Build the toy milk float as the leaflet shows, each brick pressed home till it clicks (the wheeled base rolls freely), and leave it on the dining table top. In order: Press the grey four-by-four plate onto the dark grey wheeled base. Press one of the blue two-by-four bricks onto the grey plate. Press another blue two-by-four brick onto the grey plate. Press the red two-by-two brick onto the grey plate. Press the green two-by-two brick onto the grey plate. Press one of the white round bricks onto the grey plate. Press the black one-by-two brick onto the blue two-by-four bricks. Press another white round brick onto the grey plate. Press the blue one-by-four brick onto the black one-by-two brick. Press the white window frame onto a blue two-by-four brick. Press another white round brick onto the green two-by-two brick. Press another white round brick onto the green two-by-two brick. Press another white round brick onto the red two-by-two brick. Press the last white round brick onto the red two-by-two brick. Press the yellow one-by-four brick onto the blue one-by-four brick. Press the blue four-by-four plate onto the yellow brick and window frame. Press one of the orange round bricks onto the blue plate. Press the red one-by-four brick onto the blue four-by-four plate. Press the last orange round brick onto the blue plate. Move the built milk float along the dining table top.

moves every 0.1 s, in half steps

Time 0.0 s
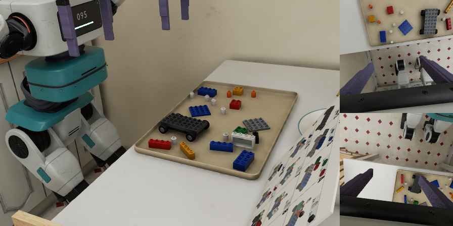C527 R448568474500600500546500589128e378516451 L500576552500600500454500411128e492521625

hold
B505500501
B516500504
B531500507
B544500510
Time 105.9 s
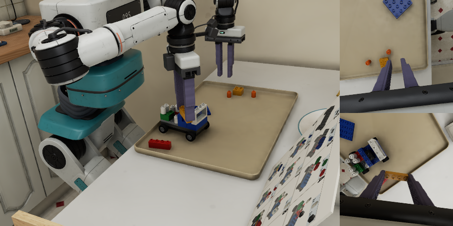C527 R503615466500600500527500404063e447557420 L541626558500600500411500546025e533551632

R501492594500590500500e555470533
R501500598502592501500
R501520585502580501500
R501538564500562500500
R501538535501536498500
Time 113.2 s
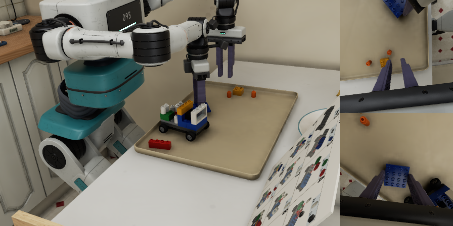C527 R516639524500600500510500401063e486564456 L541627557500600500411500546025e534551631

R499414497500496500500 L508518477
R495404484500488500500 L509520475
R492408468500478500500 L508518477
R489438446499462502500 L506512481500500500500
R483472427499448502500 L504508489
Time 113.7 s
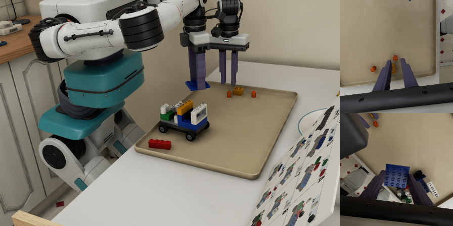C527 R514616517501600500528500404063e481553450 L544631551500600500411500546025e537552624

R481490414500440500500
R479498409499436502500
R482502417499440502500 L500500500
R487506429499450502500
R489514449499464502500
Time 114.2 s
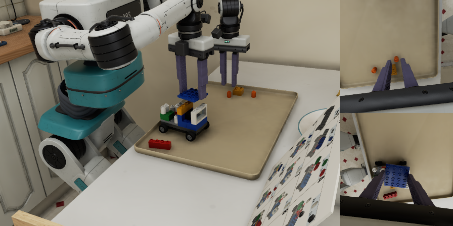C527 R509615494500600500575500433063e467557432 L544632550500600500411500546025e537552624

R494520469500478500500
R498514487498490499500
R499504497
R500500500
hold
hold
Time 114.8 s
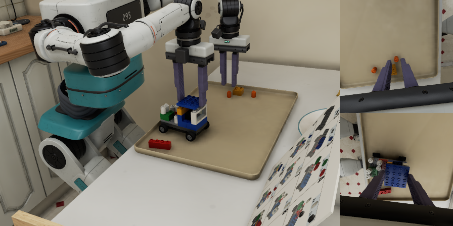C527 R508618490500600500581500442063e464559430 L544632550500600500411500546025e537552624

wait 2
R500502500
R500504500500498500500
R500506500
R500506500
R500508500
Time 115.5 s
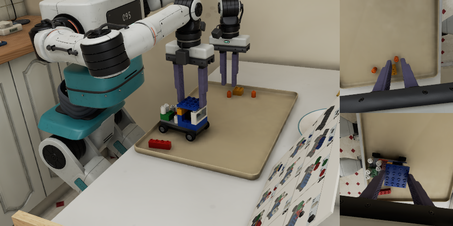C527 R508619490500600500582500442063e464559430 L544632550500600500411500546025e537552624

R500510500
hold
hold
R500512500
R500518500
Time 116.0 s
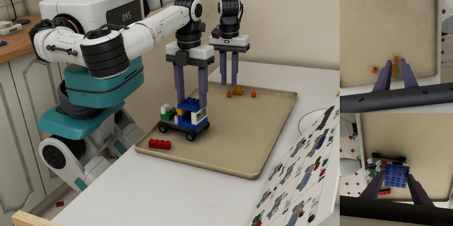C527 R509620490501600500582499442063e464560430 L544632550500600500411500546025e537552624

R499524502
R497528501
hold
R500524500
hold
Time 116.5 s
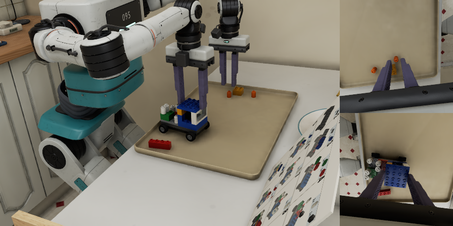C527 R509621490501600500582499442063e464560430 L544632550500600500411500546025e537552624

L503500499
hold
R497518501 L503510499
R497508501 L502538501
R500500500 L500554500
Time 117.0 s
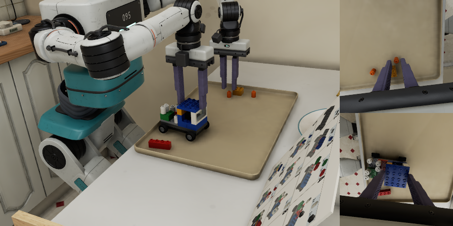C527 R508621490501600500582499442063e464560430 L544638550500600500411500546025e537554624

R500500500 L500540500
L500520500
hold
hold
R500500500502500501510 L500500500500500500475
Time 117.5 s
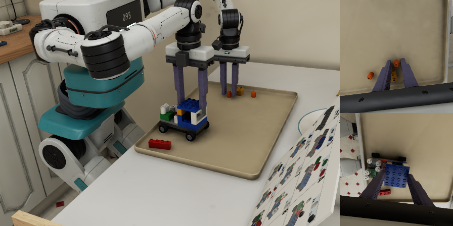C527 R508621490500600500582499442063e464560430 L544641550500600500411500546025e538557623

R500500500502500501506
hold
hold
hold
hold
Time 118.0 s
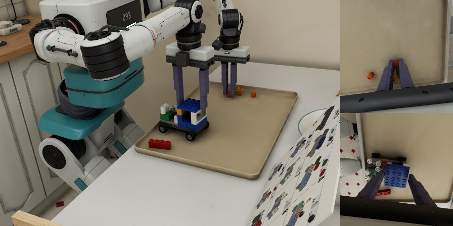C527 R508621490500600500582500442069e464560429 L544641550500600500411500546014e538557623

hold
hold
R498482499 L498484499
R496466498 L497462494
R488468489498498499500 L487434470500498500500e501464478
R475478479500494500503 L475414445500496500500e503450449
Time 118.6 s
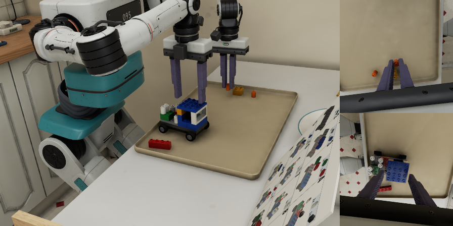C527 R507615489500600500582500443069e463558429 L543633548500600500411500546014e538553621

R457490465500488500500 L463404418500494500500e503444424
R445498451499484502505 L454408402502494501500
R435500444499484502500e422502455 L451432393502494501500
R430502441500482500500 L451462393500494500500
R428504440500480500500 L452482396498494499500
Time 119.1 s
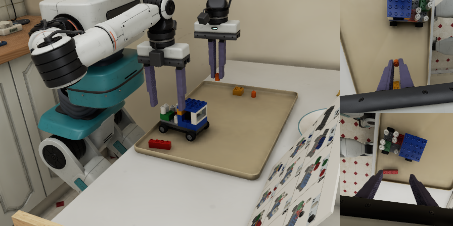C527 R490614474501600500590499457074e444559418 L529612518500600501408500540014e537541595

R429512443499482502500 L453496394497494501500e481492398
R436538447499484502500 L453502394497494501500e473496399
R445558454501486503500 L456504401498494499500e468502405
R461552467501490503500 L466514424498494499500
R477532480499494502500 L477522451
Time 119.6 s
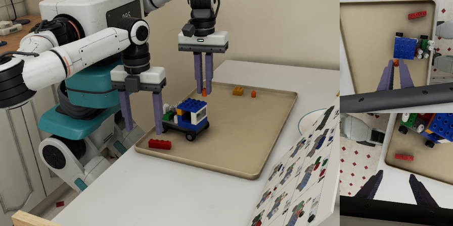C527 R475625462500600501595500469074e419565413 L517614493500600501406500535014e530541568

R490514492 L490516476
hold
hold
hold
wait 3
L500502500
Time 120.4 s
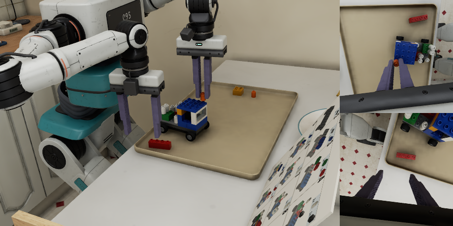C527 R474626461500600500595500470074e418566412 L517615491500600500406500535014e529542565

L499504502
L499504502
L500504500
L500506500
L500508500
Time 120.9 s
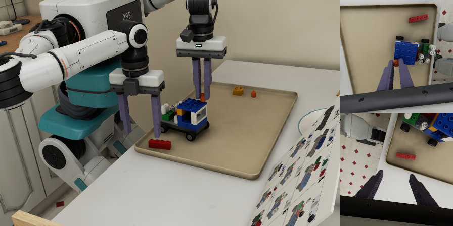C527 R474626461500600500595500470074e418566412 L517616491500600500406500535014e529543565

hold
hold
hold
L500502500
hold
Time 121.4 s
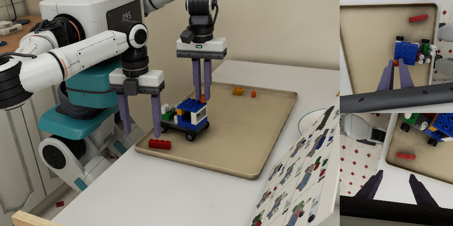C527 R474626461500600500595500470074e418566412 L517617491500600500406500535014e529543565

L500504500
L500508500
L500510500
hold
hold
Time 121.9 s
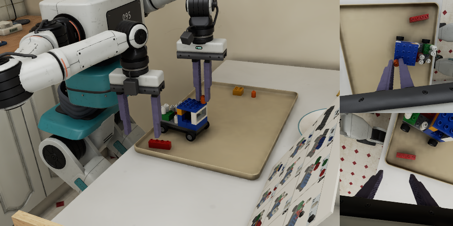C527 R474626461500600500595500470074e418566412 L517617491500600500406500535014e529543565

hold
hold
L500502500
L500500500500500500510
hold
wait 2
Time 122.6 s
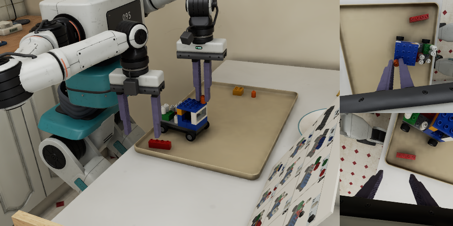C527 R474626461500600500595500470074e418566412 L517617491500600500406500535020e529543565

hold
hold
L500496500
L500482500
R502500501 L500468500
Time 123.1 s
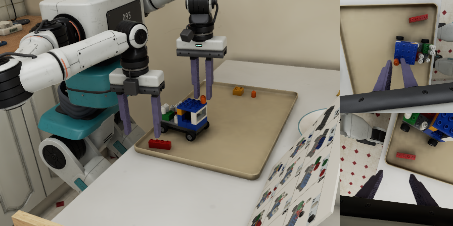C527 R474626461500600500595500470074e418566412 L517615491500600500406500535024e529543565

R509504509 L503464504
R518512521 L509470512e499480513
R532520538 L528484532500502500500e511486534
R542524548 L548496554500504500500e524498556
R538520544 L562500570500504500500e530504574
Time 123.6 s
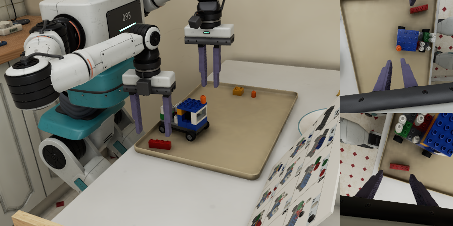C527 R482631470499600500595501470074e430567414 L525610500500600500407500537024e532540573

R523514529 L566500579500504500500e528504582
R511506513 L568500583502506501500e523506583
L571500582502506501500e518508580
L571502582502506501500e512510577
L569510581e509514576
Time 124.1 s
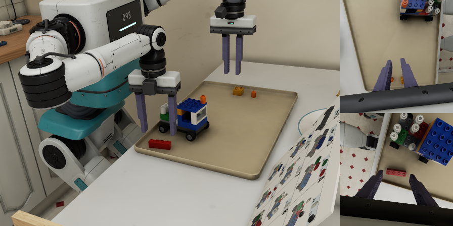C527 R484632473500600500595500469074e436568415 L542610521500600500409500541024e538542596

L570544580501504498500e509530571
L570578580501506498500e508542568
L569588581500506500500
L567574578500504500500
L551552560501504498500
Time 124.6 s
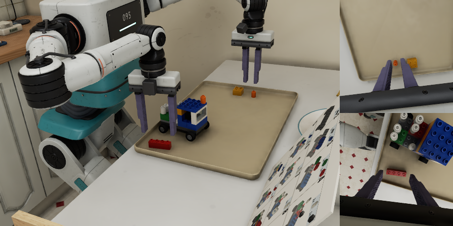C527 R484632473500600500595500470074e436568415 L561628543499600499411500545024e539553615

L533532539
L515514518
hold
hold
hold
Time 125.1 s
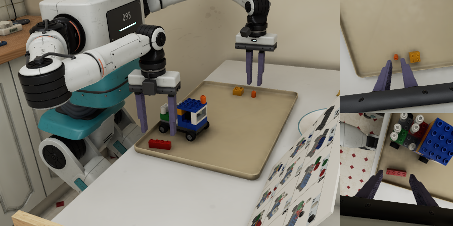C527 R484632473500600500595500470074e436568415 L566632549500600500411500546024e539555618

hold
hold
R499514497
R500528496
R499534497
R500534500
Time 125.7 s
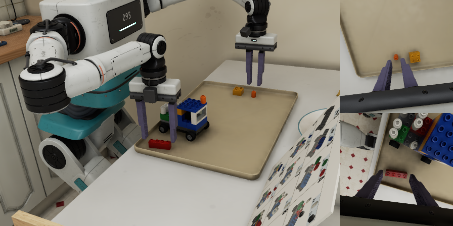C527 R484637472500600500595500469074e435570415 L566632549500600500411500546024e539555618

R500528500
R500520500
hold
R500502500
hold
R500500500500502500476
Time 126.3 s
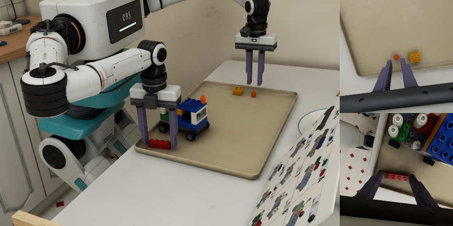C527 R484641472500600500595500469074e435572415 L566632549500600500411500546024e539555618

hold
hold
hold
hold
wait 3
R500482500
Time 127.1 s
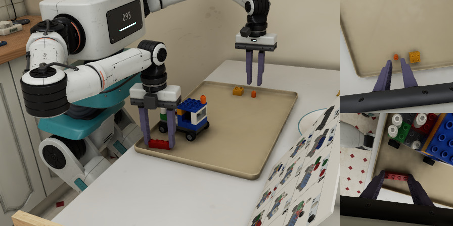C527 R484641472500600500595500469063e435572415 L566632549500600500411500546024e539555618

R502462501500496500500
R507436504500488500500e512466502
R515414510500478500500e524456506 Le500500500
R523404520500462500500e537458511
R530406528500448500500e552456522
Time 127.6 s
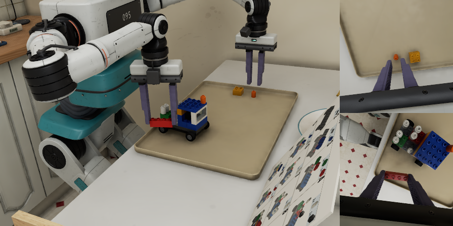C527 R487622475500600500599500486063e440563416 L566632549500600500411500546024e539555618

R537414532499440502500
R541428534500436500500
R541458534500434500500
R542488532500434500500 L500500500
R542502532500436500500e542486528
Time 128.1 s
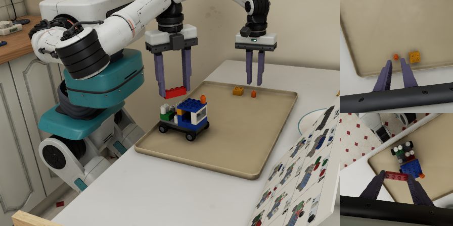C527 R498607484499600500589501546063e456557424 L566632549500600500411500546024e539555618

R539506533501438498500e534482525
R534520530501446498500e530498521
R527536522501456498500
R518536512501472498500
R508528507500486500500
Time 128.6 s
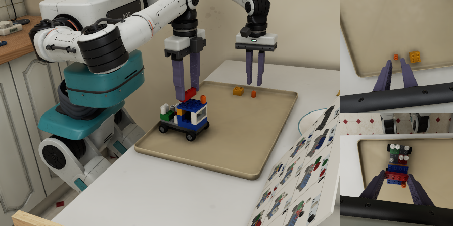C527 R506613491500600500559500581063e464557430 L566632549500600500411500546024e539555618

R503514504
hold
R500500500501500498500
hold
hold
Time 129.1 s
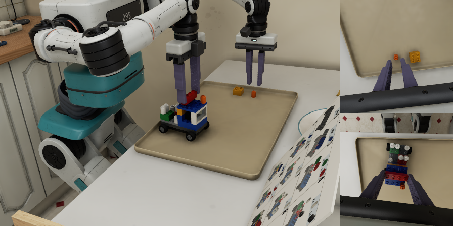C527 R507615491500600500557499582063e464558430 L566632549500600500411500546024e539555618

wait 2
R500502500
R500504500
R500506500
R500506500498502499500
R500508500
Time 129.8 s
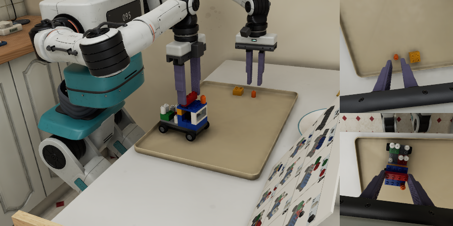C527 R507616491500600500558500582063e464559430 L566632549500600500411500546024e539555618

R500510500
hold
R500506500502500501500
hold
hold
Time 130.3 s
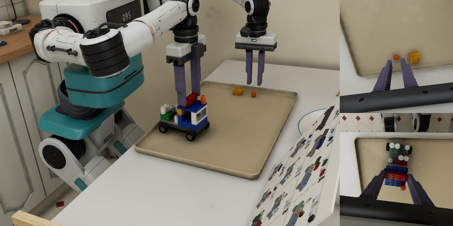C527 R507617491500600500558500582063e464559430 L566632549500600500411500546024e539555618

R499514502
R499520502
hold
R500516500
hold
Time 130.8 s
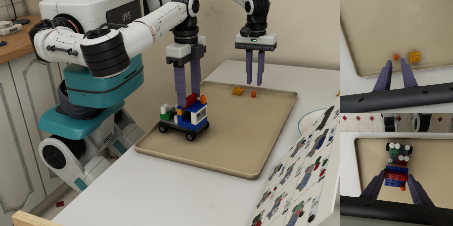C527 R507617491500600499558500582063e464559430 L566632549500600500411500546024e539555618

hold
hold
R500508500 L503530499
R500500500 L503554499e504516493
L500548500
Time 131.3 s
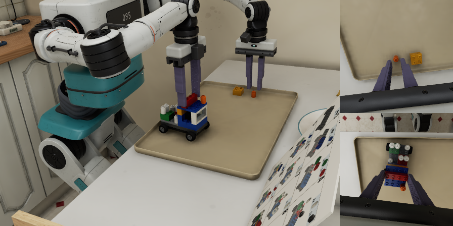C527 R507617491500600500558500582063e464560430 L566638549500600500411500546024e540557618

L500524500
L499510502
hold
hold
R499500502500500500510 L500500500500500500476
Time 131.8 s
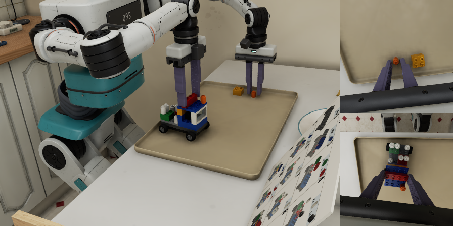C527 R507617491500600500558500582063e464560430 L566641549500600500411500546024e540559618

hold
hold
hold
hold
hold
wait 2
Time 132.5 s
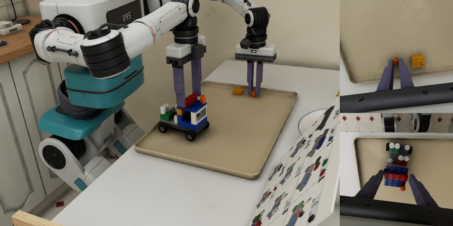C527 R507617491500600500558500582073e464560430 L566641549500600500411500546014e540559618

R500482500 L497484496
R499466497 L493462492
R497462496 L480434478500502500500
R494468490 L466414458
R487482474 L448404437502504501500e499450452
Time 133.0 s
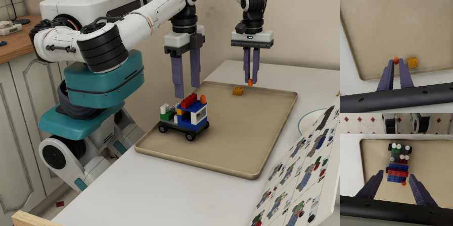C527 R506609489500600500558500582073e463556430 L560625542501600500412501547014e539553615

R478496461 L436404421502504501500e497446435
R470500447 L427412412500504500500e494450428
R466500438 L424428410499506502500e490458422
R461500433 L424458410499506502500e489472416
R462502431 L426488409499506502500e488486414
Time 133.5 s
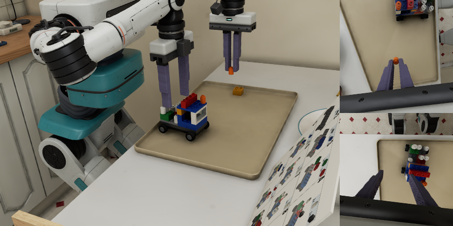C527 R496609473500600500558500582073e448558420 L540607517500600501414500552014e537541595

R462500431 L426500409499506502500e485494412
R461504433 L424502410e478496411
R461522433 L424502410498504499500e469496410
R464544432 L426500411498506499500e464498412
R466562438 L433500418498506499500e462502420
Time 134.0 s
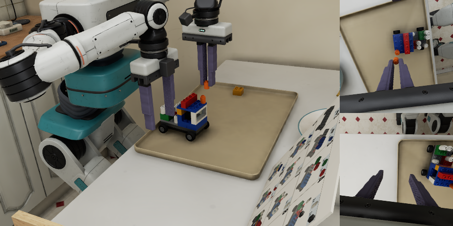C527 R486616454500600500558499582073e427563413 L519607492500600501417500556014e530539569

R471566450 L444504431e464506432
R479552463 L460520453497502501500e476512453
R489530478 L477536471499502502500e489518474
R496514491 L492536486
L497528496
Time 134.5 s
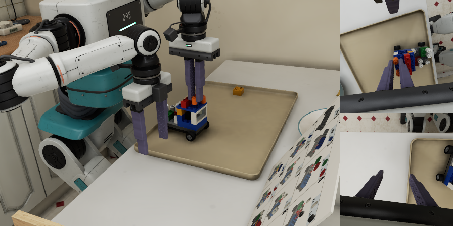C527 R482626447500600500558500582073e416567412 L511614483500600501418499557014e524543557

L499516502
hold
hold
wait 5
L501504498
hold
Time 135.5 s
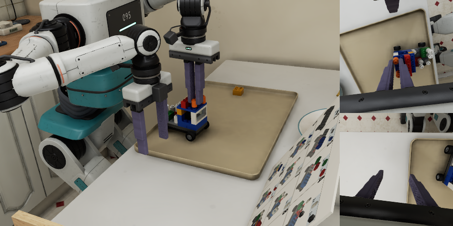C527 R482626447500600500558500582073e416567412 L511615483500600500418500557014e524544557

L500506500
L500506500
L500506500
L500504500
hold
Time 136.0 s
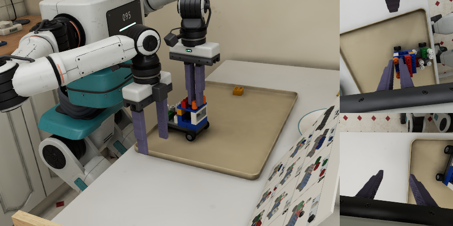C527 R482626447500600500558500582073e416567412 L511616483500600500418500557014e524544557

hold
hold
L499498502
L499492502
hold
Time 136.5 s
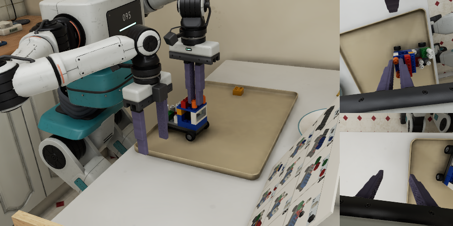C527 R482626447500600500558500582073e416567412 L511616483500600500418500557014e524544557

hold
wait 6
L498500499
L498502499
L500504500
L500508500
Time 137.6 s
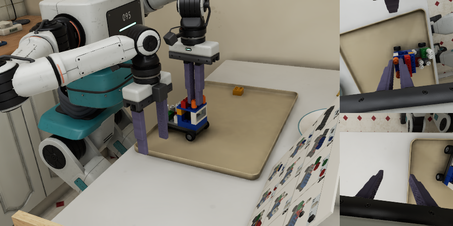C527 R482626447500600500558500582073e416567412 L511616483500600500418499557014e524544557

L500508500
hold
L500502500
hold
hold
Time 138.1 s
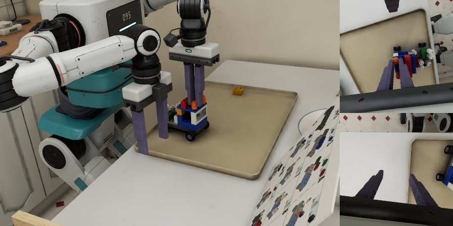C527 R482626447500600500558500582073e416567412 L511617483500600500418500557014e525545557

L500506500
L500510500
hold
hold
hold
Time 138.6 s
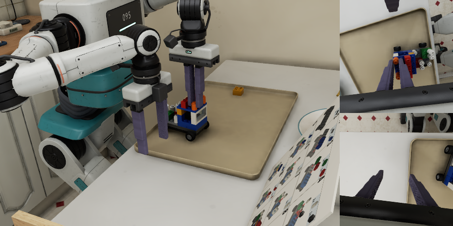C527 R482626447500600500558500582073e416567412 L511617483500600500418500557014e525545557

L500502500
L500500500500500500510
L500498500
hold
hold
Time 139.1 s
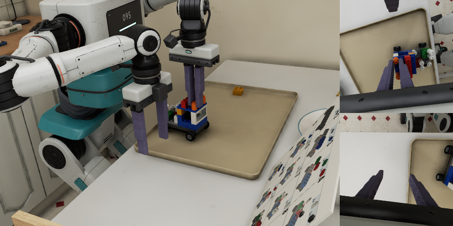C527 R482626447500600500558500582073e416567412 L511617483500600500418500557014e525545557

hold
hold
L500498500
L500484500
L501468503
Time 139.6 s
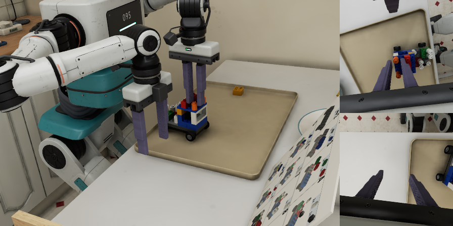C527 R482626447500600500558500582073e416567412 L511616483500600500418500557024e525544557

L503464511
R501498503 L505470523e507476524
R508484518 L513482555e523476554
R518462542500500500503 L521494587e538484580
R533436573 L526500603500500500500e543492597
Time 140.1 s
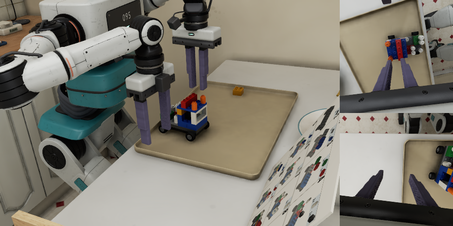C527 R484622452500600500558500582073e421565413 L514609495500600500418500557024e529539569

R546420596500500500506 L525504607e537496603
R549440607 L524522609e532508604
R549472611 L525546607e527520604
R550492609 L525562607e522530601
R548500604 L524568602e515534597
